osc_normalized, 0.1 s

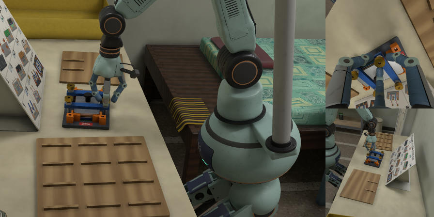R 363 -23 69, 1 0 -100, 95 33 1, 33, tips 0 -25 146, 21 12 146, -21 12 147. Base. Camera 607 1414 837, -25 -85 -47, -97 23 11

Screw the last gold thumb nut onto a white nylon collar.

[0.000, 0.000, 0.000, -0.011, 0.007, 0.349, 0.54, 0.000, 0.000, 0.000, 0.000, 0.000, 0.000, 0.000, 0.000, 0.000, 0.000, 0.000, 0.000]
